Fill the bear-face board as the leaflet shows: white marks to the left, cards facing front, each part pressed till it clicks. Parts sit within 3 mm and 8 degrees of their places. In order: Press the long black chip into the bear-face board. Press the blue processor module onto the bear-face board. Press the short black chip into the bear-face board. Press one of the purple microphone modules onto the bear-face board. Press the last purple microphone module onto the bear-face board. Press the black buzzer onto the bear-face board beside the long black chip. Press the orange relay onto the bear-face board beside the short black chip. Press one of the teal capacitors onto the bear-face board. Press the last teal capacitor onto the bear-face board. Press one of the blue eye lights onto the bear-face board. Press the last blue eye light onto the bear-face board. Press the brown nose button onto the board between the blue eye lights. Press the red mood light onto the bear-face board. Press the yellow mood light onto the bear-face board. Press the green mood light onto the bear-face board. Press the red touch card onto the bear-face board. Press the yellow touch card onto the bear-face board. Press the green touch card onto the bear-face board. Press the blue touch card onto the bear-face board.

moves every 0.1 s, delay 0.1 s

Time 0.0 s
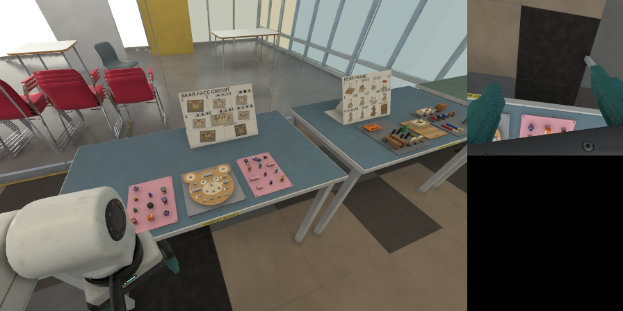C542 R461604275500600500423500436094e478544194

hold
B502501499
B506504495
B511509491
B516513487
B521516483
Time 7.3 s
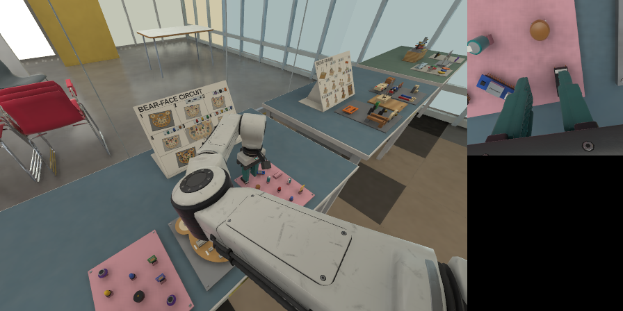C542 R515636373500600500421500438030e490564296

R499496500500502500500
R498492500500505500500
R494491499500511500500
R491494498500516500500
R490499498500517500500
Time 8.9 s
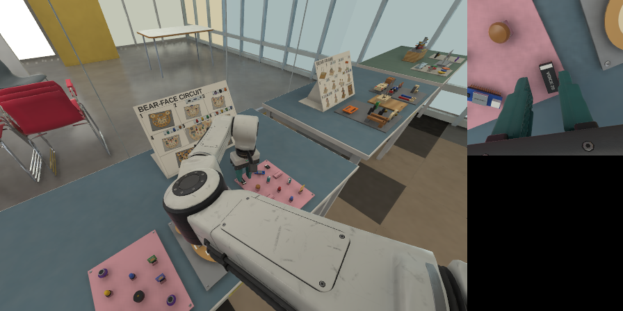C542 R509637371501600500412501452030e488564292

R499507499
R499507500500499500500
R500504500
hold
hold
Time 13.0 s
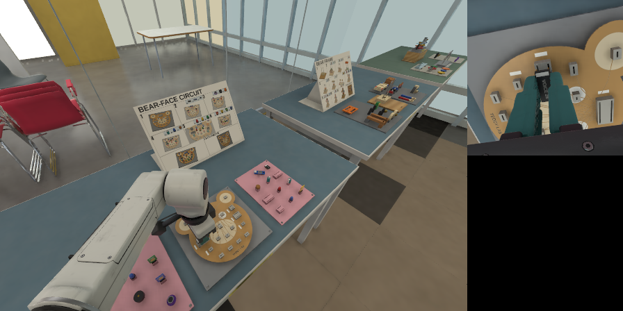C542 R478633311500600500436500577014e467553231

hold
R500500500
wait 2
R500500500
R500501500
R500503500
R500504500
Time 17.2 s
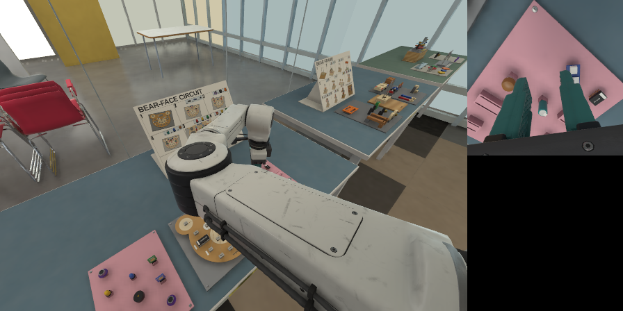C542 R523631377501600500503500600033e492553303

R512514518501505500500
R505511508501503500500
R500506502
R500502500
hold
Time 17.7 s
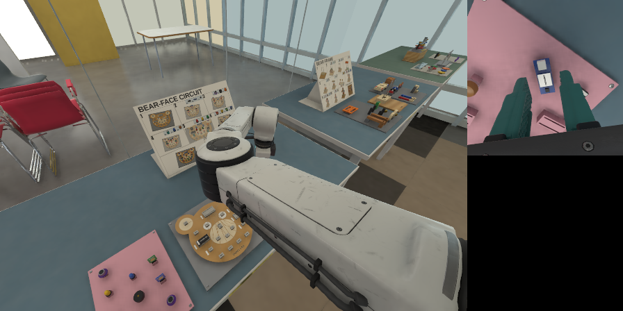C542 R527635382501600500508500600033e498556308

hold
R500506500
R500512500
R500513499
R499509499
R500504500
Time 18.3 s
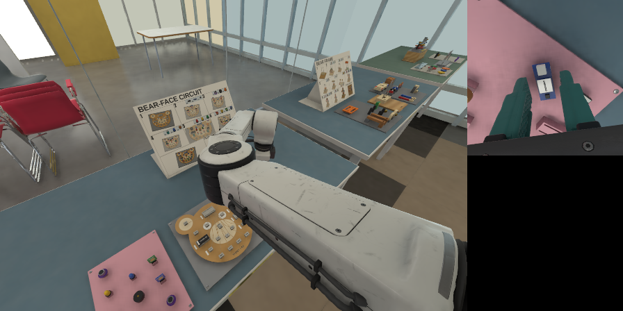C542 R527640382501600500508500600033e499559307

hold
R500500500
R500500500500500500467
hold
hold
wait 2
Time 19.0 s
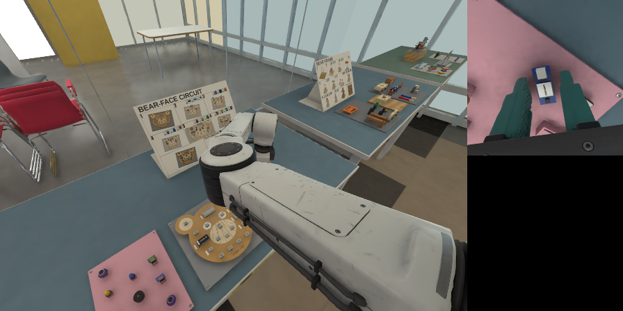C542 R527640382501600500508499600028e499559308

hold
hold
hold
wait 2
R500494499
R498487498500499500500
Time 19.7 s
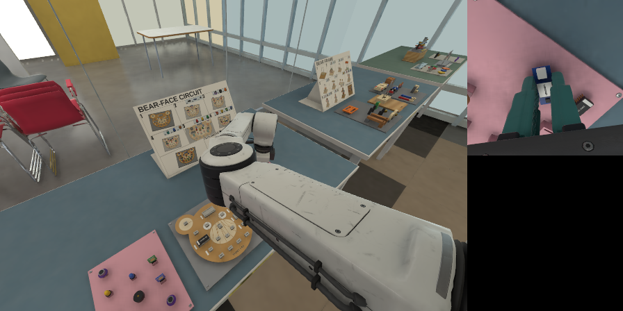C542 R527640382501600500508500600017e499559307

R492480493500496500500
R484476485500492500500e478485486
R474477474500488500500e470486476
R467481467499485500500e466488466
R463487463499483500500e468494463
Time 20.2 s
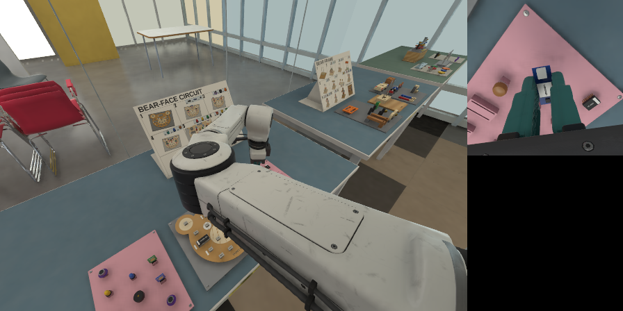C542 R517629372500600501492499600017e486553297

R462492462499482500500e470496460
R461495462499482500500e473498458
R461497462500482500500e476498457
R462499462500482500500e479499456
R462501462500482500500e483501458
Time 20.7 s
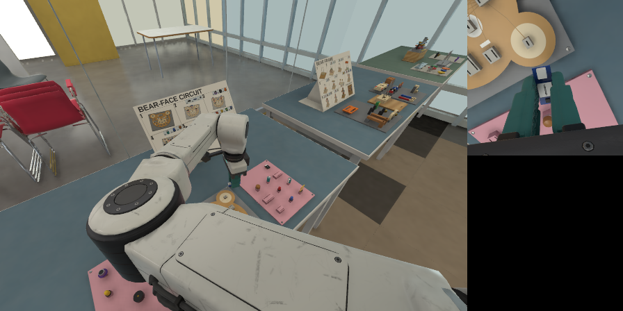C542 R496626352500600501460499592017e473551274

R463504463499482499500e486502458
R465507465499483499500e490504462
R471511471500487500500e494506470
R479513479500491500500e497506478
R489513489500495500500
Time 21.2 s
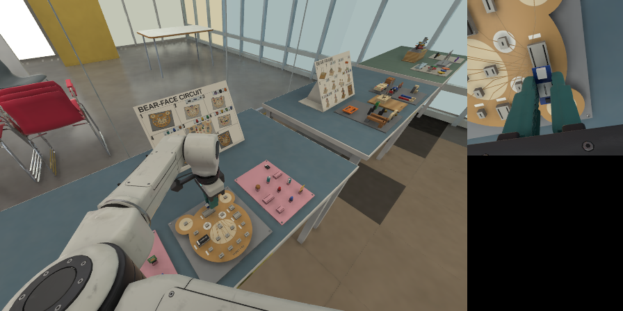C542 R480631336501600501437500578017e468553256

R496511496
R500507500
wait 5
R500499500
hold
R500499500
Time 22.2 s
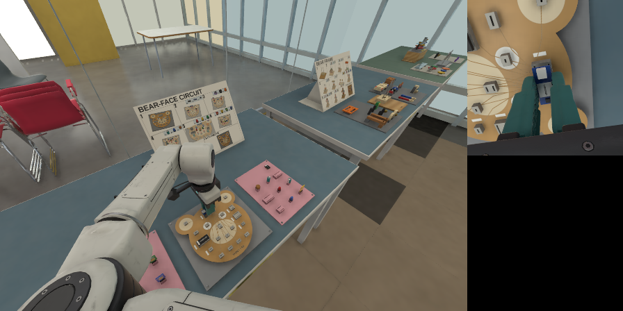C542 R479634335501600501436500577017e469555255

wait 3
R500501500
R500503500
R500504500
R500505500
R500506500
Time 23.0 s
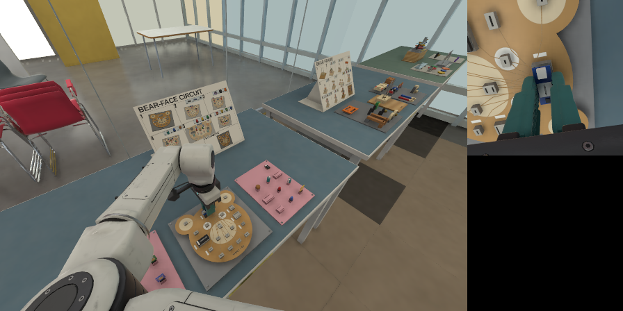C542 R479635335501600500436500577017e469556255

R500507500
R500509500
hold
hold
hold
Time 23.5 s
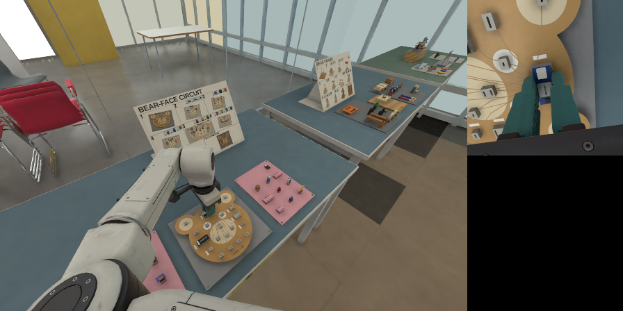C542 R479637335501600500436500577017e469557255

hold
R500502500500500500510
R500500500500500500508
R500499500
hold
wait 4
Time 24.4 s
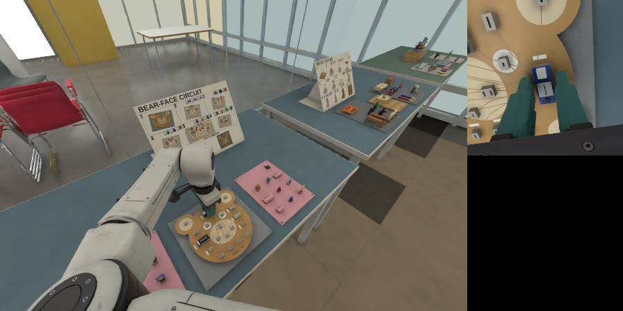C542 R479637335501600500436500577025e469557255

R500494500
R501488501500501500505
R507483507500506501500
R515482515500513500500
R528484526500523500500e504489531
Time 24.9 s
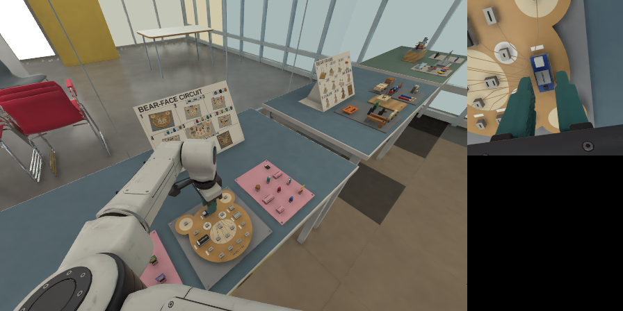C542 R482630338500600501443500582028e469554258

R538488535500531500500e509490543
R544492542500537500500e515493551
R546495544500539500500e520496552
R547497545500540500500e525497553
R548499545500540500500e530498553
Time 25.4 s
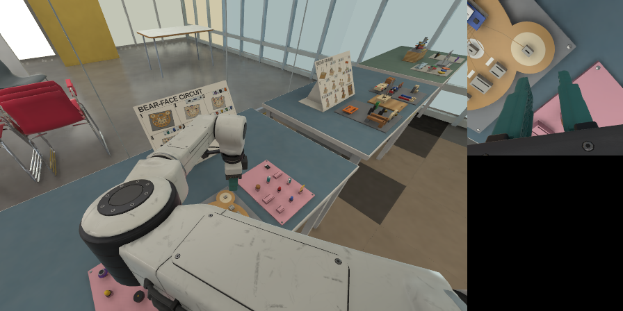C542 R504626360501600500505500600030e477550284

R548502545500540500500e534500550
R547504545501540500500e538501548
R546507544501539500500
R543510542501537500500
R536514534501531500500
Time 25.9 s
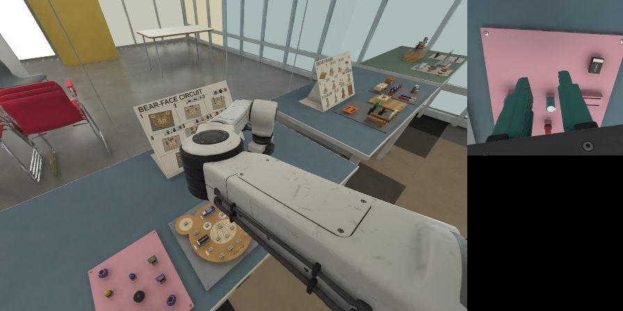C542 R528629383500600499570501572030e498552309

R526517525501523500500
R514516514501513500500
R506513506
hold
R500502500
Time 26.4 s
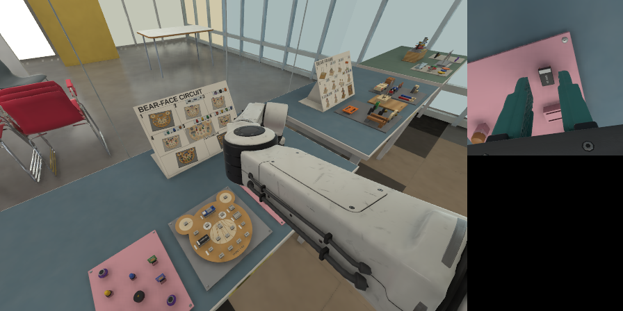C542 R536636390500600499584500555030e509556316

hold
R500500500
hold
R500502501500499500500
R500507501500497500500
R500509501500496500500
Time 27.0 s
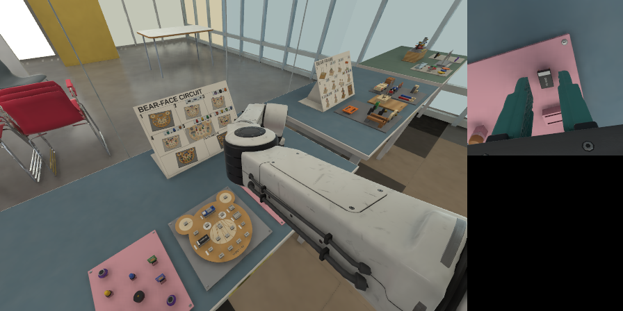C542 R536638391500600500583500556030e509557316

R501508500
R500505500
hold
hold
R500500500500500500470
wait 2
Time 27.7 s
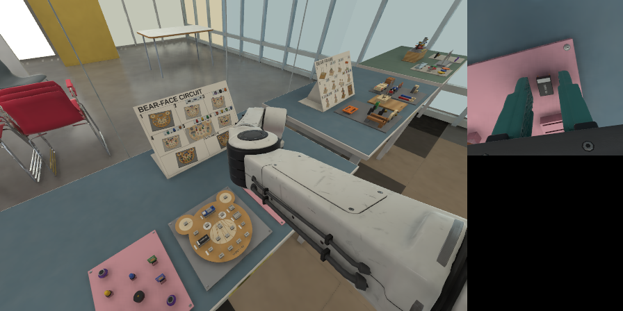C542 R536640391500600500581500558030e510558316

hold
hold
hold
hold
hold
R500494500
